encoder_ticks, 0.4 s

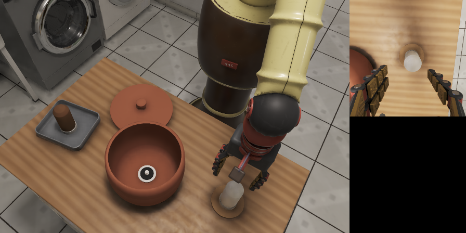R joints -14 33 22 82 0 43 -160, 658 158 192, -1 -1 -100, 10 99 -1, 80. Torso joints 355. Camera 989 115 864, -52 -21 -83, -42 91 4
1887,2426,2299,2976,2043,2542,233,80,355

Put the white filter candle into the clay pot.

1881,2427,2300,2975,2051,2537,221,80,355
